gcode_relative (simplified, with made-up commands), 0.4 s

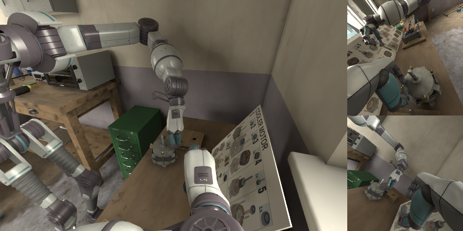R 770 -64 170, -9 56 -82, -14 81 57, 19, tips 24 31 133, 25 86 135, 8 54 93. L 643 148 75, 0 1 -100, -33 94 1, 1, tips 24 -42 134, 27 -74 136, 9 -54 92. Base. Camera 811 -359 535, -27 82 -51, 96 28 -4

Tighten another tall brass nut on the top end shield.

T2 G91 G1 X3.9 Y-1.3 Z0.1 A0.0 B0.0 C-1.8 S0.0
T2 M100 (thumb) 0.3 -2.7 -0.9
T2 M100 (index) 0.8 2.8 0.0
